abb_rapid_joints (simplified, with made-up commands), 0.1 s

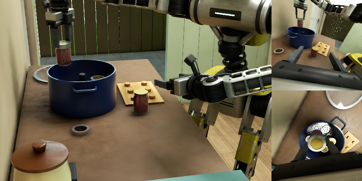R joints 103 77 -89 80 -89 104 85, 416 -507 246, 0 1 -100, -99 -16 0, 58. L joints 80 35 -103 95 -7 47 -106, 374 -47 191, -34 -92 -17, -94 34 0, 88. Torso joints 415. Base. Camera 1369 592 637, -73 -57 -38, -62 79 0
T_ROB_R: MoveAbsJ [102.8,76.6,-89.4,80.5,-88.9,103.5,84.7], v10, fine, tool0;
T_ROB_R: g_MoveTo 57.5;
T_ROB_L: MoveAbsJ [80.2,35.2,-103.4,94.9,-6.9,47.0,-105.5], v10, fine, tool0;
T_ROB_L: g_MoveTo 88.0;
Set_torso [414.8];
Set_base [0.0,0.0,0.0];

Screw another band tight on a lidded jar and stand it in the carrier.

T_ROB_R: MoveAbsJ [101.8,76.9,-89.6,81.1,-88.8,102.4,85.0], v40, fine, tool0;
T_ROB_R: g_MoveTo 51.8;
